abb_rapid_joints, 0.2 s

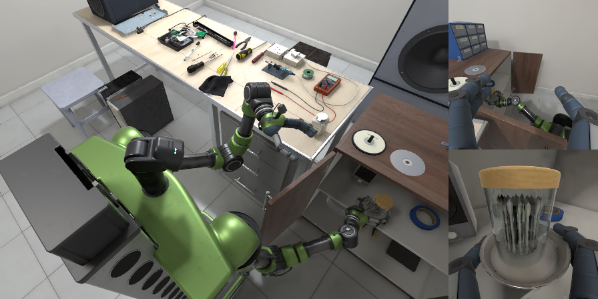R joints 32 18 81 -114 49 -154, 728 -528 487, 86 -47 -18, -46 -88 10, 103, tips 0 -60 146, 12 56 148, -12 62 147. L joints -25 59 109 97 -103 86, 446 -192 968, 10 -96 -24, -99 -11 0, 104, tips 0 62 145, 12 -60 147, -12 -60 147. Torso joints 119. Camera -48 -347 1583, 41 43 -80, 68 -73 -4
T_ROB_R: MoveAbsJ [32.1,18.2,81.4,-114.4,48.9,-154.2], vmax, fine, tool0;
T_ROB_R: g_MoveTo 102.6;
T_ROB_R: Set_thumb [0.0,-60.5,146.3];
T_ROB_R: Set_index [11.5,56.4,147.8];
T_ROB_R: Set_middle [-11.5,61.9,146.9];
T_ROB_L: MoveAbsJ [-24.7,58.5,108.9,97.5,-102.5,86.3], vmax, fine, tool0;
T_ROB_L: g_MoveTo 104.4;
T_ROB_L: Set_thumb [0.0,61.5,145.3];
T_ROB_L: Set_index [11.5,-60.0,146.7];
T_ROB_L: Set_middle [-11.5,-60.0,146.7];
Set_torso [119.2];

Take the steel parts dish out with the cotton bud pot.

T_ROB_R: MoveAbsJ [34.7,13.6,93.5,-115.5,58.2,-149.7], vmax, fine, tool0;
T_ROB_R: g_MoveTo 87.8;
T_ROB_R: Set_thumb [0.0,-55.6,147.3];
T_ROB_R: Set_index [11.5,56.0,147.9];
T_ROB_R: Set_middle [-11.5,55.4,148.0];
T_ROB_L: MoveAbsJ [-24.7,58.5,109.0,97.5,-102.5,86.3], vmax, fine, tool0;
T_ROB_L: g_MoveTo 104.6;
T_ROB_L: Set_thumb [0.0,61.8,145.3];
T_ROB_L: Set_index [11.5,-60.1,146.6];
T_ROB_L: Set_middle [-11.5,-60.1,146.6];
